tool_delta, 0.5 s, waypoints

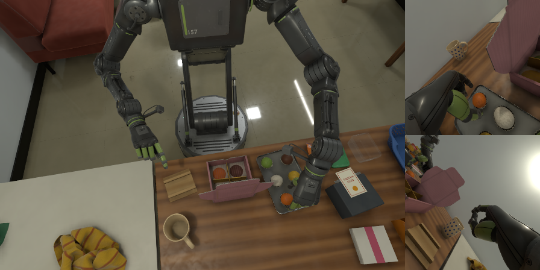R -206 731 266, 16 63 -76, 51 -71 -49, 0, tips 33 78 94, 29 110 121, 5 40 64, -10 37 59, -22 37 55. L 247 812 166, -14 99 3, 24 1 97, 38, tips 15 -10 124, 15 -83 125, 6 -43 74, -10 -40 66, -21 -39 60. Base. Camera 876, -6 89 45, 100 6 0

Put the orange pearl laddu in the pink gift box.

R500500500500500500500t501500500i500500500m500500500r500500500l500500501 L494501534500500500499t500500500i500500500m500500500r500500500l500500500 B500500500
